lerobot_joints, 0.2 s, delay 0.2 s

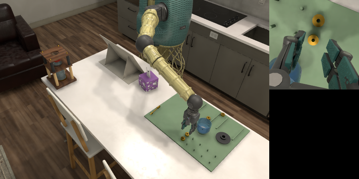R joints 98 43 57 59 110 70 -93, 924 -503 85, 0 0 -100, -97 -23 0, 44. Torso joints 763. Base. Camera 1538 -1265 1250, -63 38 -67, 51 86 1
{"j1.pos": 98.2, "j2.pos": 43.2, "j3.pos": 57.2, "j4.pos": 59.4, "j5.pos": 110.1, "j6.pos": 70.0, "j7.pos": -92.7, "grip.pos": 39, "t1.pos": 762.7, "forward.pos": 0.0, "left.pos": 0.0, "turn_left.pos": 0.0}

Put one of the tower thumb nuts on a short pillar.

{"j1.pos": 94.6, "j2.pos": 42.1, "j3.pos": 57.2, "j4.pos": 57.6, "j5.pos": 110.1, "j6.pos": 67.1, "j7.pos": -93.1, "grip.pos": 39, "t1.pos": 762.7, "forward.pos": 0.1, "left.pos": 0.0, "turn_left.pos": 0.0}
